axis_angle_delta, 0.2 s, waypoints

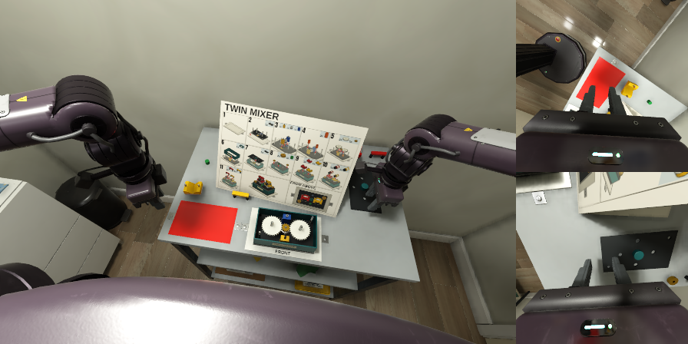R 490 -283 76, 0 1 -100, 100 1 0, 38. L 340 297 192, 0 0 -100, 89 46 0, 24. Base. Head 9 56. Camera 126 11 688, 56 9 -83, 16 -99 0

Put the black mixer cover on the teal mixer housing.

right position: 4.6 -1.1 -1.6; rotation: -0.78 -0.60 0.17 0.4
left position: 0.0 0.0 0.0
base: 0.0 0.0 0.0
head: -0.1 0.0
